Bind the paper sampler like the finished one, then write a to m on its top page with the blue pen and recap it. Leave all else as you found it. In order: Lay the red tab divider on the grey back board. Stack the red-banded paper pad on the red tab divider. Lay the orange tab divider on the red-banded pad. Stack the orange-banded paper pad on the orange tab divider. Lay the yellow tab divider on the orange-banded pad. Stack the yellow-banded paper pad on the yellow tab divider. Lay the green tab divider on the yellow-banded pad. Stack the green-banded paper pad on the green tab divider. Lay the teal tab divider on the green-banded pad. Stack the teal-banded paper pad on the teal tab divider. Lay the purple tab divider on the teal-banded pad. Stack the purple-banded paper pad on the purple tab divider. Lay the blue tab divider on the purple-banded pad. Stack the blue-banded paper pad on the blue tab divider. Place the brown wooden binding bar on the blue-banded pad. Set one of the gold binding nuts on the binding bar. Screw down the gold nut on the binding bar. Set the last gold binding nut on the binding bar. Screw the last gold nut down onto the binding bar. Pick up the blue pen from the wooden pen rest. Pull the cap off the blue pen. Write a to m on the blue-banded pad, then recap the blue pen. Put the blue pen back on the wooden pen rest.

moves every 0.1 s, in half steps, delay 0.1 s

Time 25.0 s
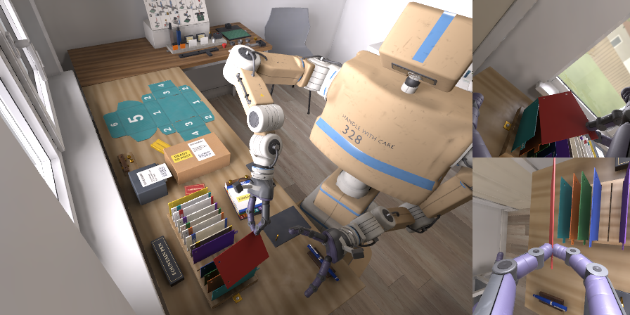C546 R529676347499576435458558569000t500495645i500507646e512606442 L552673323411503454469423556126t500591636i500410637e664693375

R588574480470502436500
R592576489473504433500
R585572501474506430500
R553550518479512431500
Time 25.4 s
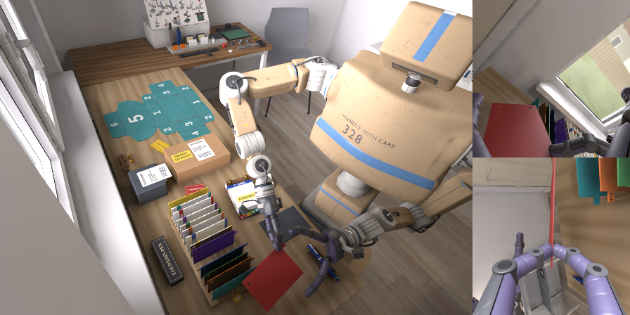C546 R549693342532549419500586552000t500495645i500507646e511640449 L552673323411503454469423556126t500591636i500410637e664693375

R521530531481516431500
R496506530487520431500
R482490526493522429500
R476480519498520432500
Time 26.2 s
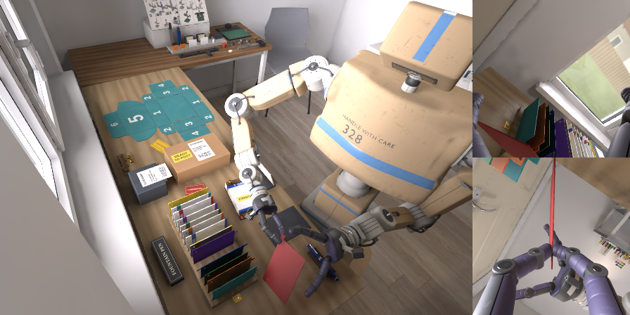C546 R546692350532506406583546531000t500495645i500507646e517660466 L552673323411503454469423556126t500591636i500410637e664693375

R469456492502522431500
R481444476498524432500
R496430462496526435500
R518426460496522447500
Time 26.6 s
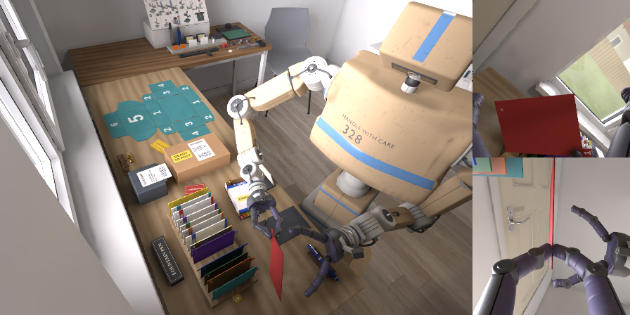C546 R539682348516494401599496516000t500495645i500507646e520665469 L552673323411503454469423556126t500591636i500410637e664693375

R534430466495516460500
R528456480496508478500
R513482494498504492500
Rt500525484i500462471
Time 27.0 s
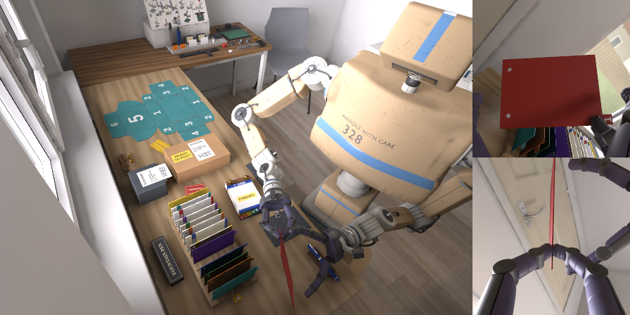C546 R543669341501489401594466505000t500495645i500507646e524669463 L553673323411503454469423556126t500591636i500410637e664693375

hold
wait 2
R504498499
hold
R504498499
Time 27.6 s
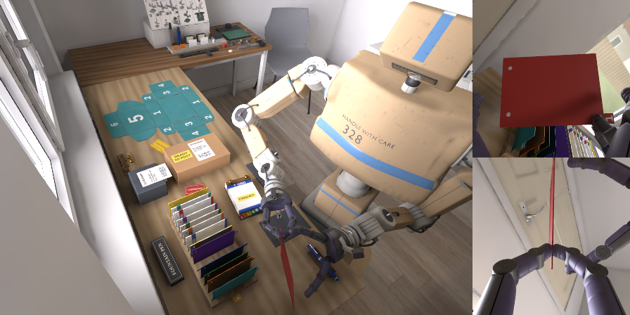C546 R543668341500488401594466504000t500495645i500506646e524670463 L552673323411503454469423556126t500591636i500410637e664693375

hold
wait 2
L488500495502504501500
L475504490503508503500
L460508484503510503500
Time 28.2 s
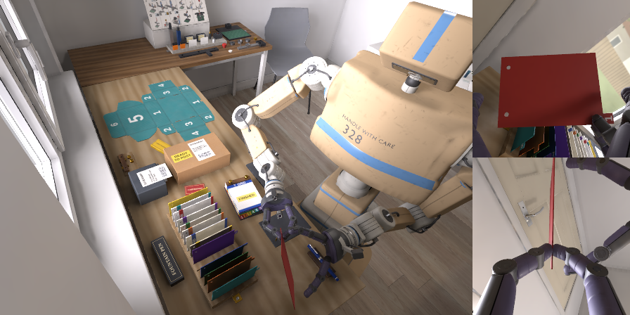C546 R543668341500488401594466504000t500495645i500506646e524670463 L551673323411503455470423556126t500591636i500410637e663693374

L453508482505510503500
L462504484
L475500490
L488496495
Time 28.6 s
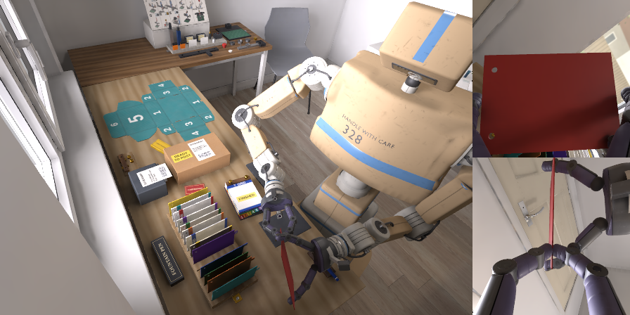C546 R543669340500488401594466504000t500495645i500506646e524670463 L542675319408502461475421555126t500591636i500410637e657692367

hold
hold
Lt500492505i500507505
Lt500486509i500513509
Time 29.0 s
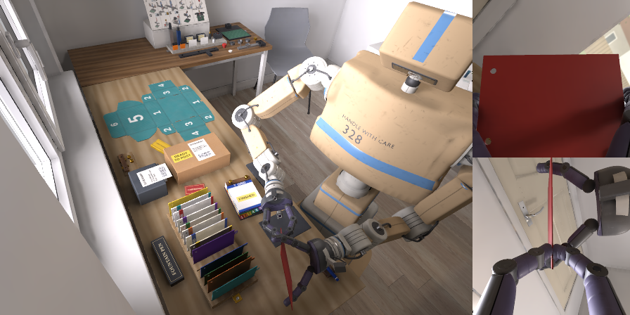C546 R543669341500488401594466504000t500495645i500507646e524670463 L540675319408502461475421555126t500591636i500410637e655691366

Li500510506
Lt500500499i500503501
Lt500500499i500506502
Li500507502
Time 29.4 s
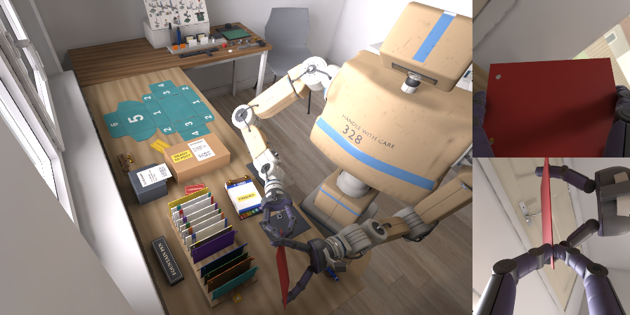C546 R543669341500488401594466504000t500495645i500507646e524670463 L540675319408502461475421555126t500583641i500415640e655691366

Lt500494503i500510504
Lt500493504i500510505
Lt500493504i500509504
hold
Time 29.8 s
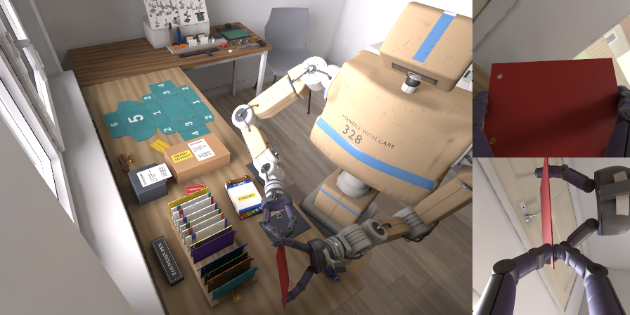C546 R543669341500488401594466504000t500495645i500507646e524670463 L540675319408502461475421555126t500582641i500418641e655691366

hold
hold
hold
Rt500525485i500461470
L504498499
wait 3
Lt500497501i500505502
Lt500499500i500500501
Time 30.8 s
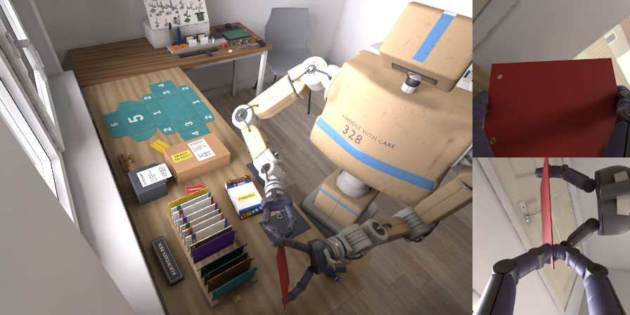C546 R543669341500488401594466504000t500495645i500507646e524670463 L540675319408502461475421555126t500582641i500418641e656691366

Lt500502499i500498499
Lt500504497i500496497
Lt500507495i500494495
Lt500507495i500493495
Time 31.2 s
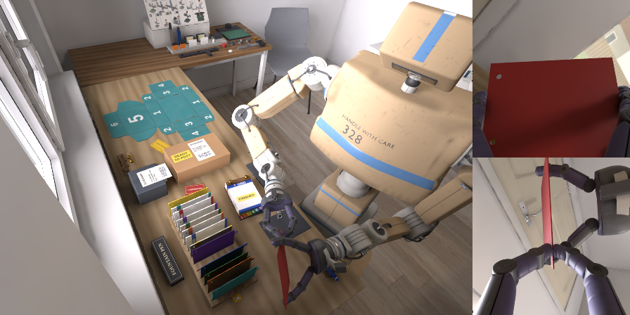C546 R543669341500488401594466504000t500495645i500507646e524670463 L540675319408502461475421555126t500585639i500415640e656691366

Lt500504497i500496497
Lt500501499i500498499
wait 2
L501498502500504500500
L496500501504512499500
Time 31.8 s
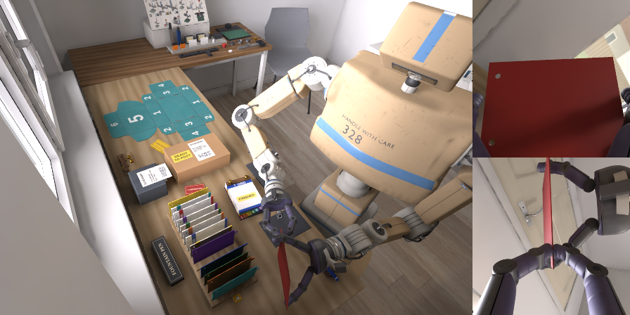C546 R543669341500488401594466504000t500495645i500507646e524670463 L540675319408502461475421555126t500590635i500410636e655691366

L494500502506516498500
L494500502506518498500
L497500503506514498500e502496462
hold
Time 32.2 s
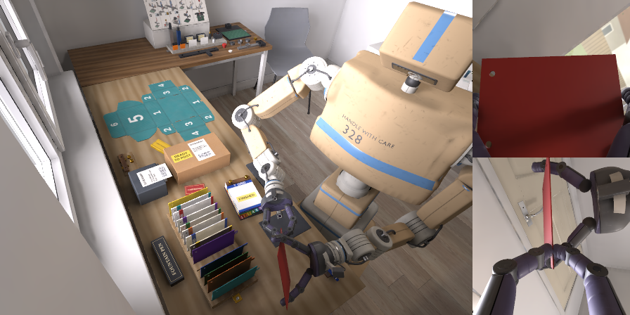C546 R543669341500488401594466504000t500495645i500507646e524670463 L539676319404504471480419555126t500590635i500410636e656691360

L501498502500502500500
hold
Lt500491507i500512508
hold
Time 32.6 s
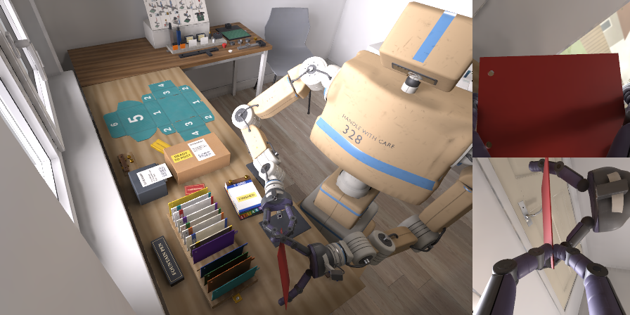C546 R543669341500488401594466504000t500495645i500507646e524670463 L538676319404505473481418554126t500590635i500410636e656691358

Lt500490507i500502501
Lt500501499i500501500
Lt500499500i500505502
Lt500500499i500509504
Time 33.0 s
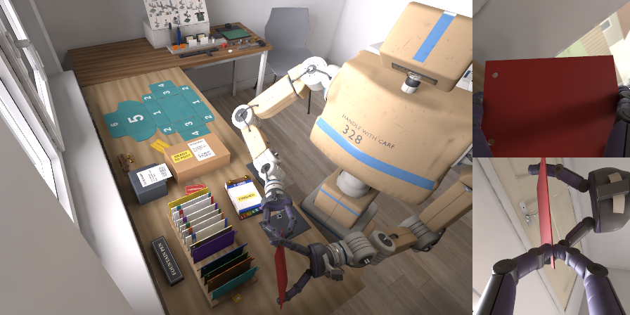C546 R543669341500488401594466504000t500495645i500507646e524670463 L538676319404505474481418555126t500584641i500414639e656691358

Lt500496502i500508504
Lt500496502i500505503
L502496501
Rt500524486i500461469 Lt500496502
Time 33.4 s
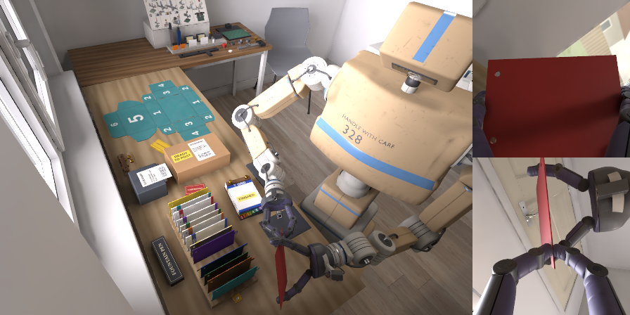C546 R543669341500488401594466504000t500495645i500507646e524670463 L538676319404505474481418555126t500584640i500418641e657691358

hold
Lt500496502i500506502
Lt500495503i500508504
Lt500494503i500509504
hold
Lt500493504i500512505
Lt500492504i500513506
Lt500491504i500515506
Lt500489505i500516507
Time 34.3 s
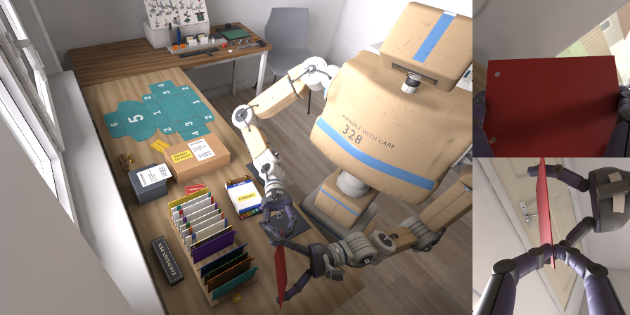C546 R543669341500488401594466504000t500495645i500507646e524670463 L538676319404505474481418555126t500582641i500418642e657691358

Lt500489505i500518507
Lt500488505i500520507
Lt500487505i500521507
Rt500513494i500477487 Lt500486506i500522508
Rt500499500i500499500 Lt500485506i500523508
Rt500498500i500502500 Lt500484506i500525508
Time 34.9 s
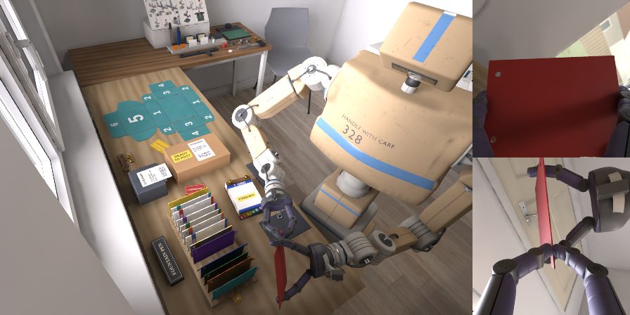C546 R543669341500488401594466504000t500495645i500507646e524670463 L538676319404505474481418554126t500582641i500419642e657691358

Rt500496500i500504500 Lt500483506i500526508
Rt500492500i500506499 Li500528508
Rt500491500i500507499 Lt500482507i500530509
Rt500494500i500504500 Li500531509
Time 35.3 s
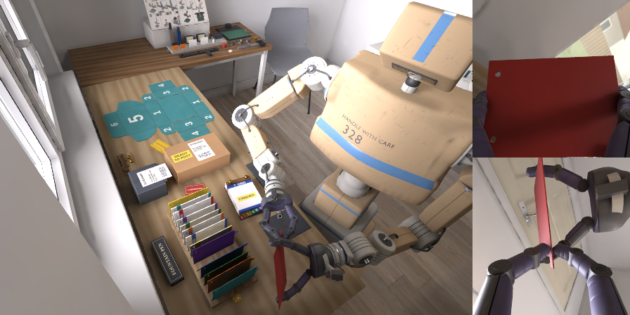C546 R543669341500488401594466504007t500488645i500512646e524670463 L538676319404505474481418554126t500581641i500420642e656691358

Lt500480507i500532509
Lt500479508i500534509
Lt500478508i500535509
R502498508t500500501 Lt500477508i500537509
R503498518 Lt500476508i500539509
R502504529504498505500t500501499i500497499
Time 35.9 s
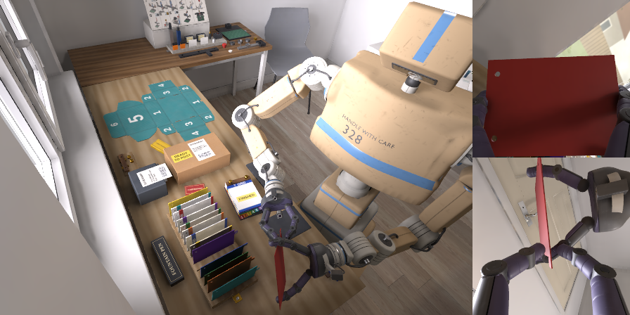C546 R543669341500488401594466504014t500484646i500515646e524670463 L538676319404505473481418554126t500581642i500420642e656691358

R500512537509496516500t500509496i500486495 Lt500474508i500542509
R499518534514492529500t500503499i500497499
R496522522520488542500t500509497i500489495e464452518 Lt500472508i500545509
R492524515524486549500t500498502i500505503e461444511 Lt500472508i500547509
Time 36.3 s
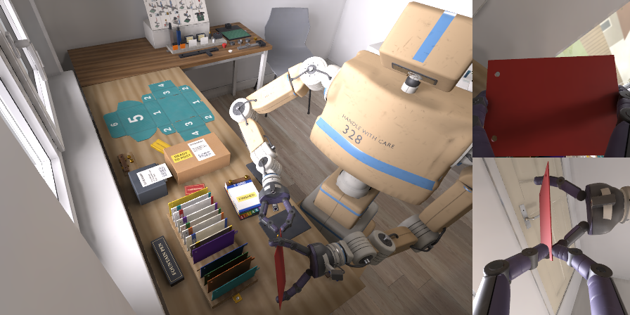C546 R543672348505497400598481506002t500489644i500508644e519663471 L538676319404505473481418555126t500580642i500420642e656691358

R489524513525486551500t500502499i500496499e467446507 Lt500471508i500548508
R489522513525486553500t500495502i500507503 L504500507495506497500
R488522516525486551500t500497502i500504502 L504510522485516492500
R486520516527486551500t500497502 L506518536476526488500
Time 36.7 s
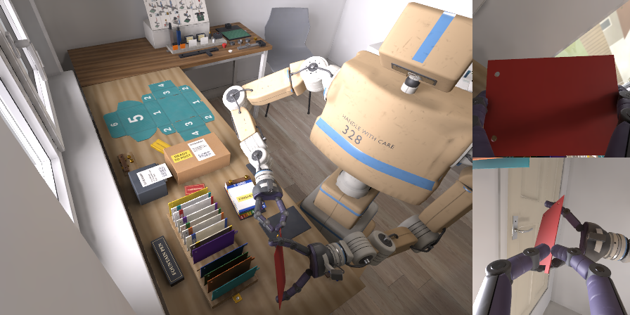C546 R540679351512518402597518516003t500489645i500509645e513653472 L538677321403506477481420558126t500580642i500420642e658691355

R486518518527486551500 L510526549470534483500
R483518521525484551500 L512530557466540481500
R482518524524482549500 L514532558463542479500
R482516526526482549500 L521534559465544479500
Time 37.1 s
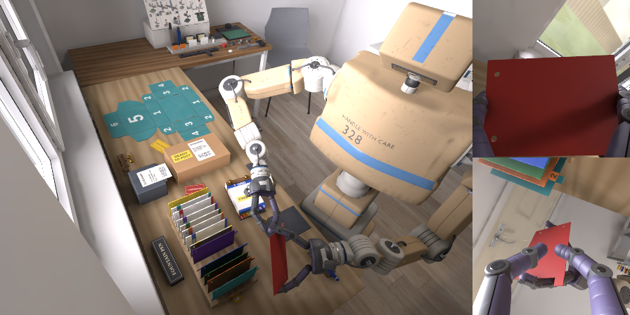C546 R536684356512540409581548532008t500487646i500512646e509643472 L540684332401516499490439578126t500580642i500420642e661689345

R481514528526482549500 L525534559465544479500
R479512531526482549500e489454484 L529532560466546481500
R478510533526480549500e491452482 L532532562466546481500
R477508536526478549500 L535532559466546481500
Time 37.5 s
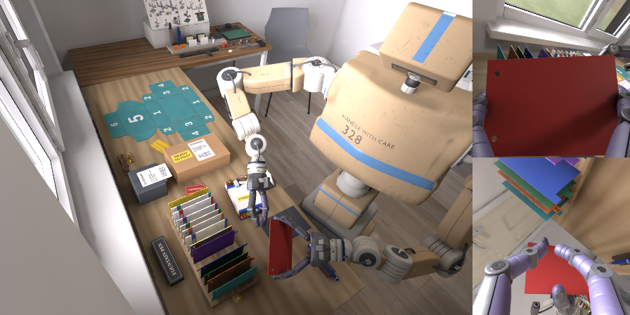C546 R531688362506557418558565550008t500487646i500512646e507636471 L544691344407531521507459591126t500580642i500420642e662685336

R475508538528478548500 L539532558466546481500
R475506538529478546500 L542530555466546481500
R472504541529478546500 L547530557466548481500
R472502541529478544500 L549528555468546482500
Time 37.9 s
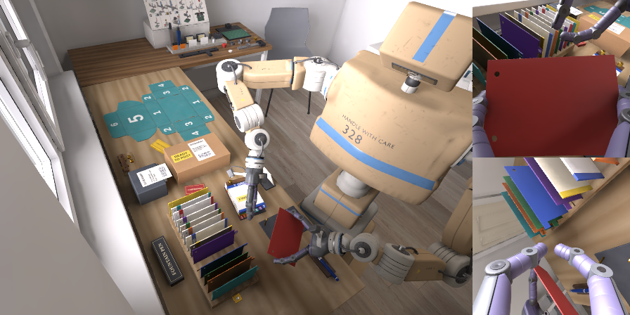C546 R525691370495573431523568570008t500487646i500512646e506628468 L552699358424552539534481592126t500580642i500420642e658679328

R471500543531476543500 L552526554469548484500e456462477
R469498546531476545500 L554526553468548482500e454450469
R468498548533476543500 L556526551470548481500e449438466
R465498547535476542500 L559526548470548483500e446432471
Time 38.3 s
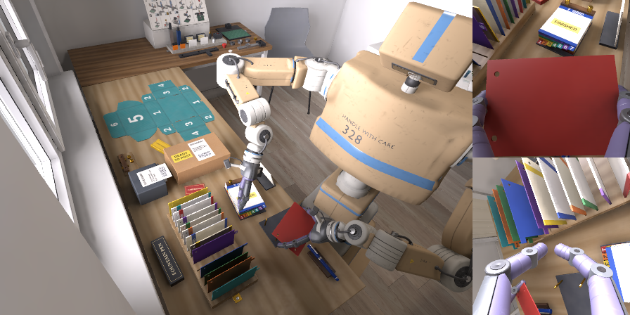C546 R517692380480582446488553584008t500487646i500512646e506621464 L564706370447571547563496578126t500580642i500420642e650671323

R463500548534476540500e504468470 L560524545470548483500e445430480
R462502548536476540500e507458467 L551526534475538486500e452442493
R455508548538476539500e512454459 L531530521487522491500e473472501
R458514537532482533500e509474464 L513524509495510497500e490494503
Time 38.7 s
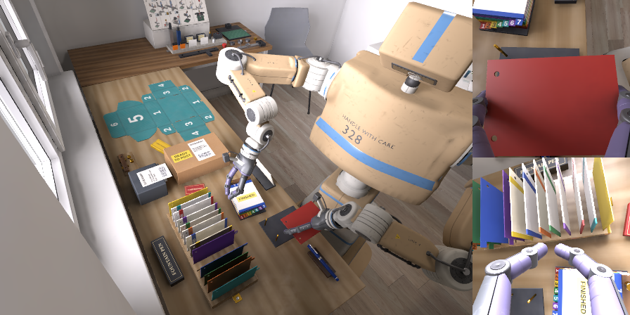C546 R508692391462584461460523589008t500487646i500512646e507613459 L576713379471585543584501554126t500580642i500420642e639658319

R467520517518490520500e502504479 L505508503
R479518506509496510500
R492508502
R502500501501500502500
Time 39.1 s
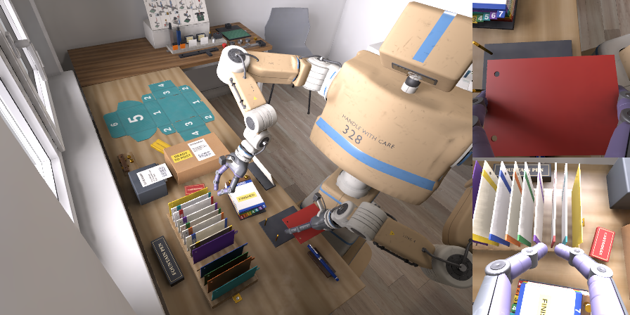C546 R499696396451582471449501586008t500487646i500512646e508611454 L577716380474587543587501550126t500580642i500420642e638657319

hold
hold
R497504497 L486496518
R492514492 L470496533
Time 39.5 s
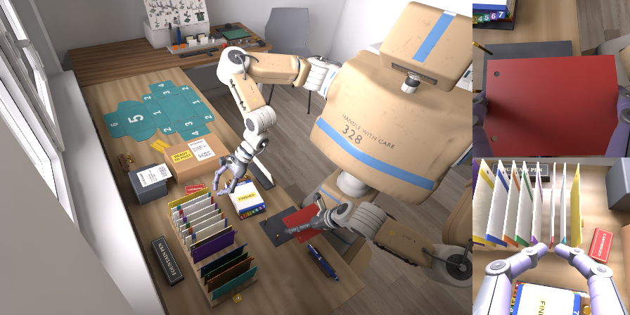C546 R499697396451582471449500586008t500487646i500512646e508612454 L577716380474587543587501550126t500580642i500420642e637657320

R485524492 L451498534
R483526492 L442500524
R488520493498500501500 L444502509
R495510495t500505500i500495500 L458506497
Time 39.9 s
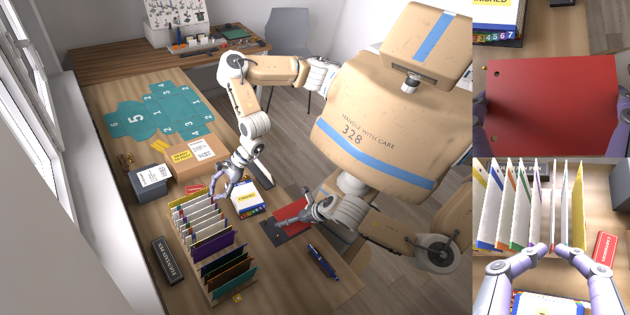C546 R496702395451582471449500586008t500487646i500512646e507615454 L567717386475587543587501550126t500580642i500420642e629655327

R499504498 L476508494
R502500499t500505500 L491508496
L497510497498498501500
Rt500510495i500485493 L501510498
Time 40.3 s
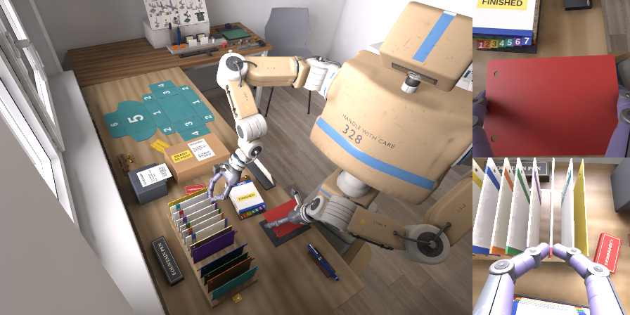C546 R495703394450582471449500586000t500491646i500508647e507617454 L561719386474587543587501550126t500580642i500420642e625654330

Rt500520488i500471482 L502508499
Rt500527482i500462472 L502508499i500549508
L502510501
L502510501
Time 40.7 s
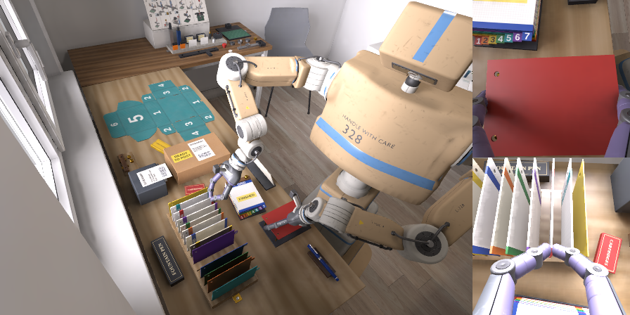C546 R495704394450582471449500586000t500494645i500506645e507617454 L560721385474587542586501550126t500580642i500420642e625655331

hold
hold
hold
L504502499
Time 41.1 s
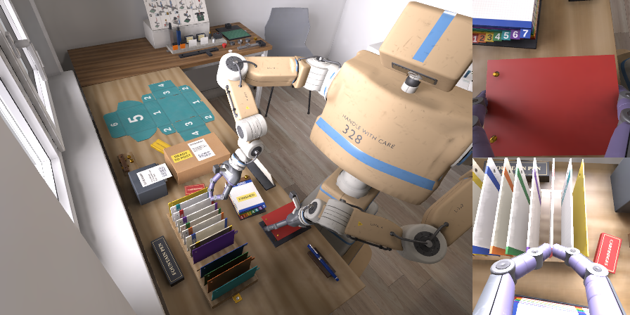C546 R495704394450582471449500586000t500494645i500506645e507617454 L560723385474587542586501550126t500580642i500420642e625656331

L504508499t500478507i500536509
L504510499501500502500t500493503i500512505
L504510501t500501500i500499500
Lt500503498i500497498
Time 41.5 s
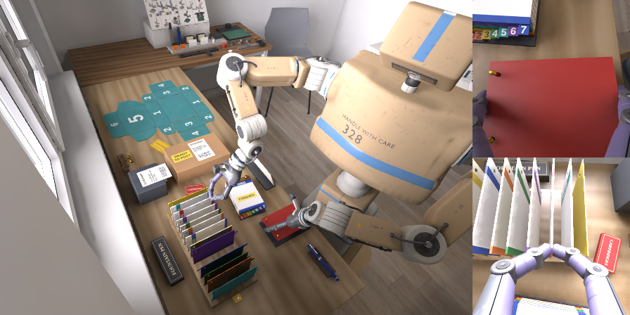C546 R495704394450582471449500586000t500494645i500506645e507617454 L560725385474587542586502550126t500581641i500419641e626657332

L504500499t500504497i500496497
Lt500509493i500492494
R502498499 Li500490493
R502486499 Lt500505498i500495497
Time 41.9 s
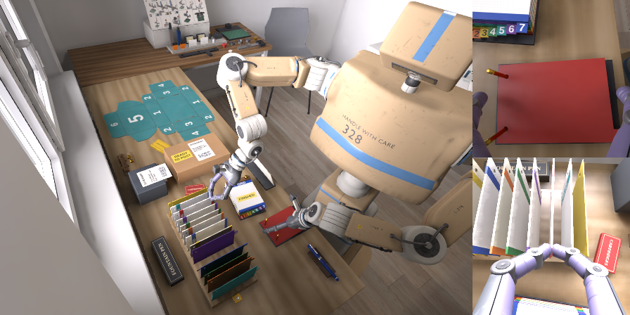C546 R495704394450582471449500586000t500494645i500506645e507617454 L561726385474587542586502550126t500588636i500413637e626657331

R502468501 L502494499i500499500
R509436504t500520488i500468479 L502480501t500499501
R516406506t500515493i500476487e508436508 L502460499
R521388509t500512494i500480489e518412505 L497440490507496502500
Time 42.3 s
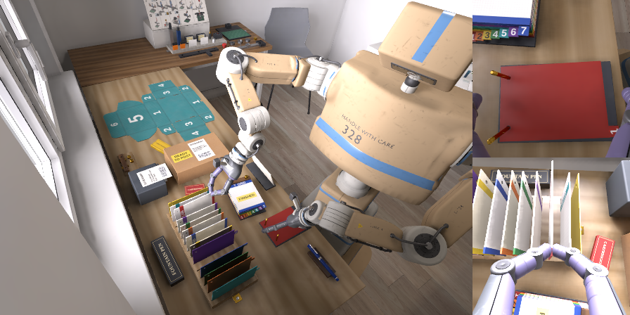C546 R496691395451582470449501586000t500494645i500506645e508608456 L560722385473587542586502550126t500591635i500410636e626656330

R524386510500500500500t500515492i500476486e528396511 L490428478514490506500
R523416502499498498500t500519490i500472483e524424512 L476426457528482511500
R525452487494494493500t500521488i500469480e512470513 L464432439538474516500
R545468454483486482500t500520489i500470481 L463436425543470521500
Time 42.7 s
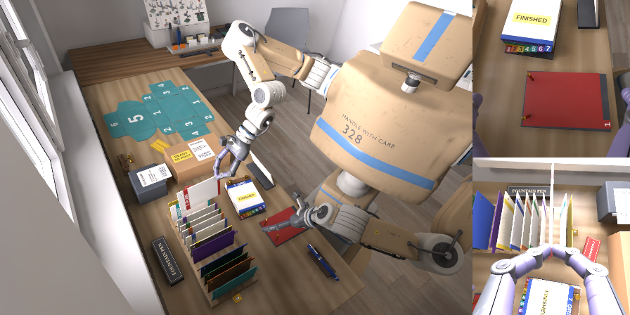C546 R501674394453582467447504585000t500493645i500506645e512593459 L555707377461575553579498561126t500591635i500410636e633655322

R567472427473478470500t500514493i500478488 L465436420544470525500
R585480418471474462500t500513494i500480489 L471434417543470527500
R592486420472472458500t500516492i500476486 L476436415540470530500
R597492425471468454500t500519490i500472483 L480438412538470531500
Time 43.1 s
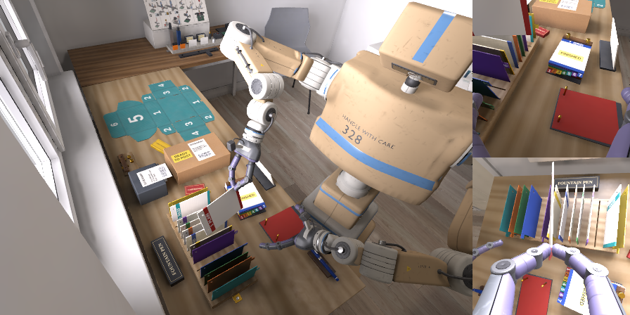C546 R515670380478582448439530573000t500493646i500506646e511596463 L548694361439551561567491574126t500591635i500410636e643659316

R597496431473470454500t500521487i500469479 L482442414535472530500e548524493
R584498445476474459500t500524485i500465476 L486452427528476525500e534518497
R566498461481478468500t500526483i500463472 L492466448520482519500
R538498479488486480500 L497480474510490512500
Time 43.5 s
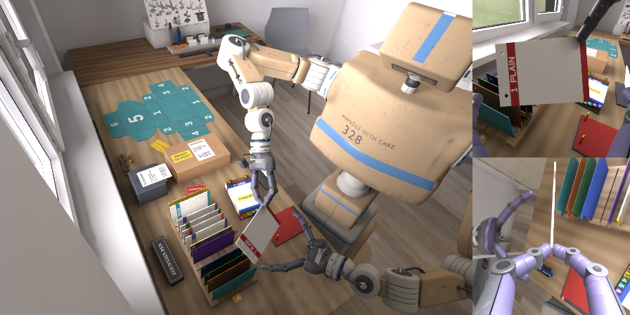C546 R535670366515573433440560553000t500494645i500506645e508606464 L544682344421524556554485583126t500591635i500410636e654664314

R515496494t500525484 L500492494
Rt500523486i500465476
Rt500518490i500472483
Rt500512494i500480489
